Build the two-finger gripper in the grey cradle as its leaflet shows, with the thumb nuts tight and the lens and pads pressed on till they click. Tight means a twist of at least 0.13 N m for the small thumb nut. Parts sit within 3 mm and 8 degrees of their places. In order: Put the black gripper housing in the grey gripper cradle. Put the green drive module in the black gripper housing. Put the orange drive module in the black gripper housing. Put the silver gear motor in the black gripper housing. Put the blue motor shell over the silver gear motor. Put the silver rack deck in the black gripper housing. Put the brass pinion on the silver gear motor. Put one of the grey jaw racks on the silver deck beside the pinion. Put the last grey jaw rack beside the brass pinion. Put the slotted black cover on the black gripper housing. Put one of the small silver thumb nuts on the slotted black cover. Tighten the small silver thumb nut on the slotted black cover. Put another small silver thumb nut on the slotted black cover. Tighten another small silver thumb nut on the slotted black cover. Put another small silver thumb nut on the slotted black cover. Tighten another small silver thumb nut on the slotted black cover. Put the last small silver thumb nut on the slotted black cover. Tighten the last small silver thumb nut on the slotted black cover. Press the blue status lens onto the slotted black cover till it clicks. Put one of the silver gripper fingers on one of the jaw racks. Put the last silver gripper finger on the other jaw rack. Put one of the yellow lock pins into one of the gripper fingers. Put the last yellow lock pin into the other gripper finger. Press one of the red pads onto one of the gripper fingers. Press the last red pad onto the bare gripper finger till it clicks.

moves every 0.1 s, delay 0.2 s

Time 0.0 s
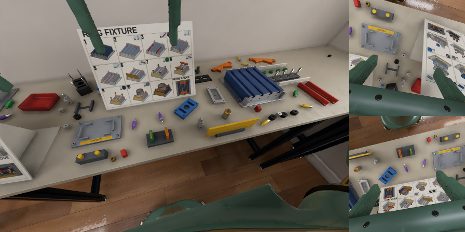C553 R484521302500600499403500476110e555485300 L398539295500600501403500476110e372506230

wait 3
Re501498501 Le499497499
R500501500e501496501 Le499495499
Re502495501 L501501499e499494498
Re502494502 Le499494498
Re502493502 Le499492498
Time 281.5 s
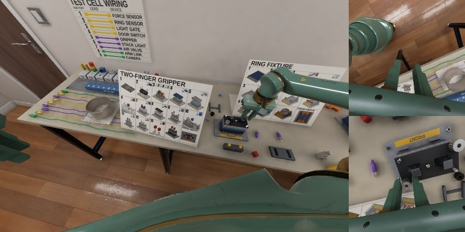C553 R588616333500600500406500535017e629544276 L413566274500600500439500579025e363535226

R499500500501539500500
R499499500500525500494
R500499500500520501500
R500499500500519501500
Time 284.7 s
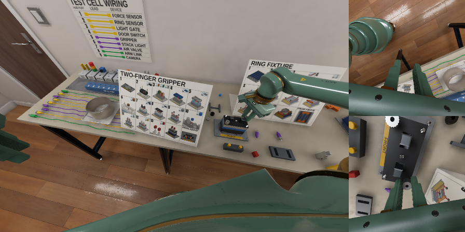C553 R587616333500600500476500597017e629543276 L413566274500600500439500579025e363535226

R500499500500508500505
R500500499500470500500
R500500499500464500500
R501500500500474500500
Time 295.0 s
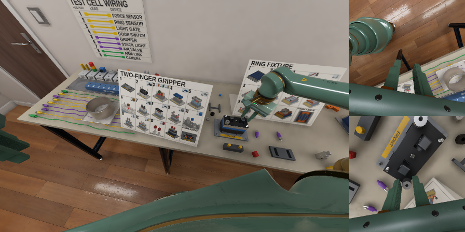C553 R587615333499600501439499580023e630544275 L413566274500600500439500579025e363535226

R500500500500500500477
hold
R500500500500500500500
hold
R500500500500505500500
R500500500500512500500
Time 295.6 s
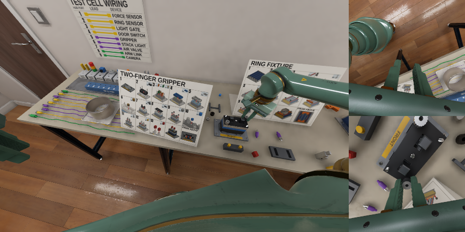C553 R587616333500600500440500580017e630544276 L413566274500600500439500579025e363535227

R500500500500518500500
R500500500500520500500
R500500500500517500500
R500500500500511500500
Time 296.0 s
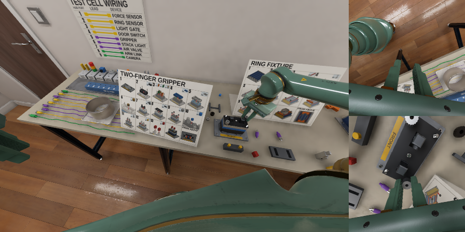C553 R588616333500600500453500588017e630544276 L413566274500600500439500579025e363535226

R500500500500507500500
R500499500500506500500
R500499500500507500500
R500499500500507500500
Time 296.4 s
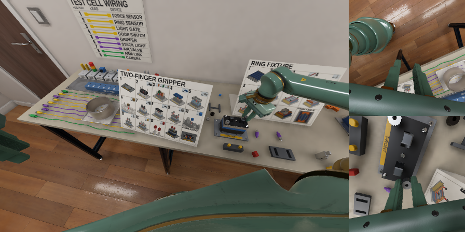C553 R588616333500600500470500595017e629544276 L413566274500600500439500579025e363535227

R499500500501509500500
R499500500501514500500
R500499500500518500500
R500499500500519500500
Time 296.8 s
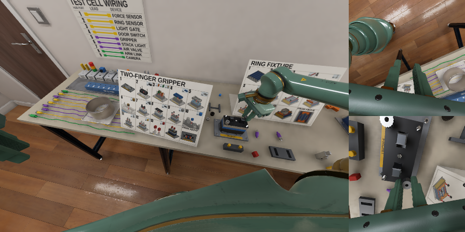C553 R588616333500600500481500598017e629544276 L413566274500600500439500579025e363535226

R500499500500520500500
R500500500500520501500
R500500500501515500500
R500500500501507500500
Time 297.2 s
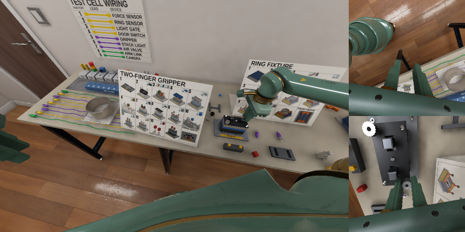C553 R587616333500600500509500600017e629545276 L413566274500600500439500579025e363535226

hold
hold
R500500500500500500514
R500500500500500500506
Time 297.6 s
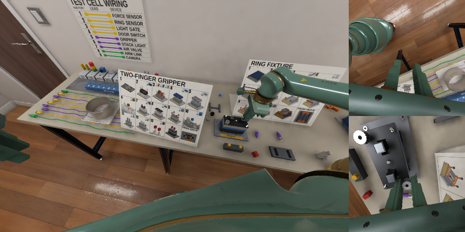C553 R587616333500600500522500597017e630545276 L413566274500600500439500579025e363535226

R500499500500497500500
R500499499500484500500
R500499499500470500500
R500500500500463500500
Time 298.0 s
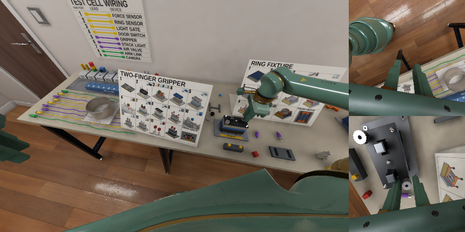C553 R587616333500600500521500598023e630545276 L413566274500600500439500579025e363535226

R500500500500462500500
R500500500500462500500
R500500500500464500500
R500500499500478499500
